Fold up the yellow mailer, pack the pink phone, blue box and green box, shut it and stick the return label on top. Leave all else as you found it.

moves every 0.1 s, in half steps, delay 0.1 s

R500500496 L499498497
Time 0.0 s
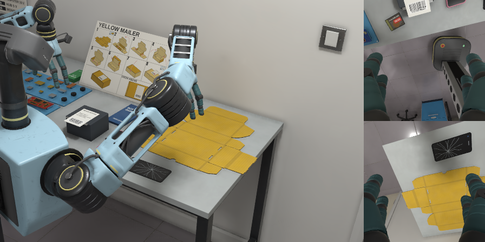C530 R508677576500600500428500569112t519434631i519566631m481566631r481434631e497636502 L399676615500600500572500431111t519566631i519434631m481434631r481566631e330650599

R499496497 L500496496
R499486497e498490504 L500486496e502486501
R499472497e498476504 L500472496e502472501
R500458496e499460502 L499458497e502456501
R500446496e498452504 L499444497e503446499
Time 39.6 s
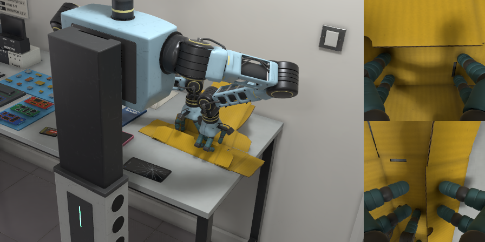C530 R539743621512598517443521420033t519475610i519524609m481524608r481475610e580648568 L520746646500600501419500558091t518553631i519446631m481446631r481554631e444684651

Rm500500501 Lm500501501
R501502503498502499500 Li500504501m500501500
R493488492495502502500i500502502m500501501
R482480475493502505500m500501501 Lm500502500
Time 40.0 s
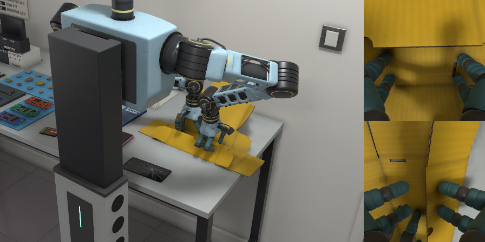C530 R538742621511598516443520420034t519475610i519525609m481524608r481475610e580648568 L520746646500600500419500559091t518554631i519447631m481446631r481554631e444684651

R470476457490502506500i500501501m500501501e507486486
R466482444m500501501 Lt500499500
R470490437i500500499 Lr500499500
R481478441495500502500m500501501
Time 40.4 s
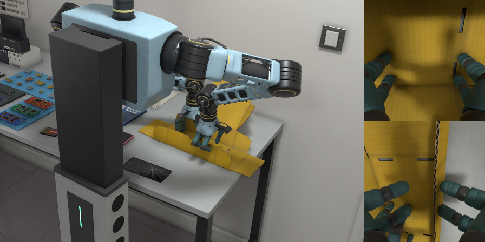C530 R534739613509599512442515420035t519475610i519526610m481525610r481475610e581647565 L520746646500600500419500559091t518554631i519447631m481446631r481554631e444684651

R499446450494500503500 Lt500498500
R530420464486500509500
R565410480479500514500 Li500504502m500503501
R572426492479500514500
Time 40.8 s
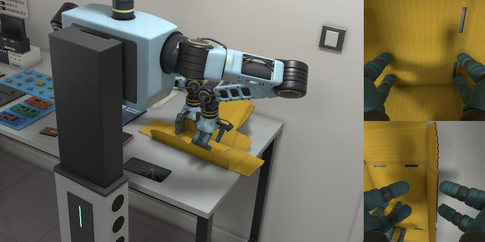C530 R538728606505600507442508419034t519475610i519525609m481526610r481475610e583640554 L520746646500600500419500559091t518554631i519446631m481446631r481554631e444684651

R550454499485500510500 Lr500498501
Lt500498501
hold
Lm500503500
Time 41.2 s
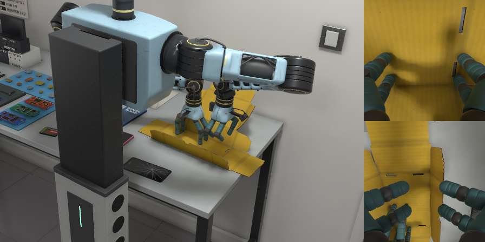C530 R544723605500600500441501419034t519475610i519525609m481526610r481475610e584636548 L520746646500600500419500559091t518554631i519447632m481447631r481554631e444684651

Li500505501
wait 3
R496500500 Lt501497500i500505500m500501500
Lr500497500
hold
Lt500497501i500505501
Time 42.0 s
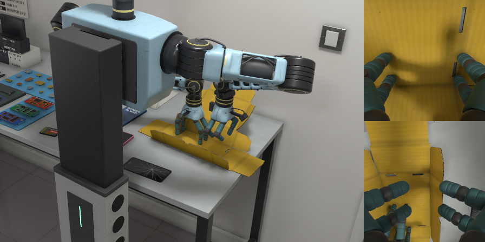C530 R544723605500600500441500419034t519475610i519525609m481526610r481475610e584636549 L520746646500600500419500559090t519553631i519446631m481448631r481553631e444684651

Lm500501501
Lr500497501
R500498500500504500500t500497503i500503503m500503502r500497503
R505500491502526501500t500485514i500517518m500516517r500483518e499496484 Li500506501
R512500481504550502500t500475521i500523521m500522520r500478521e497496462
R516502474506570501500t500478517i500519517e496496448 Lm500500501
R519502472506578501500i500514508m500514508r500486508
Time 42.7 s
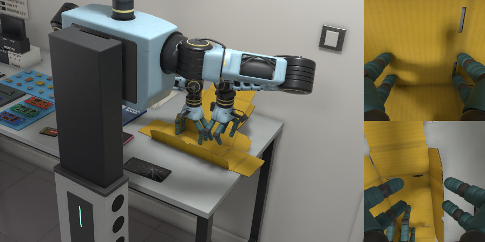C530 R545723603500600502429501430069t519456627i519541626m481541626r481459626e583635544 L520746646500600500419500559090t519553631i519447631m481447631r481552631e444684651

R519502472506580501500 Lr500499501
R519502472506578501500
R519502472506578501500
R519502472504578500500 Lt499497501i500504501
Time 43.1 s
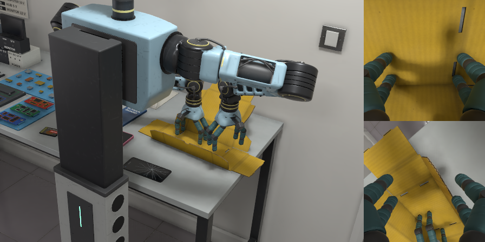C530 R548723599501600506405502469086t519449631i519551631m481551631r481449631e581636534 L520745646500600501419500559089t519553631i519448631m481448631r481553631e444684651

R519502472504580502500 Lr500499500
R519504472504578502500
R518506471506578501500
R519510469506576501500 Lm500499500
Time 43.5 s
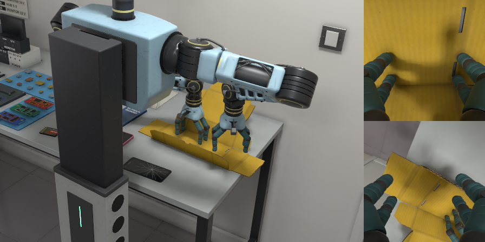C530 R552724594503600508401502514086t519449631i519551631m481551631r481449631e579636526 L520745646500600501419500559089t519553631i519448631m481447631r481552631e444684651

R517524464506570501500
R515542463504560502500 Li500503501
R510560472502540501500
R504568484 Lr500500499
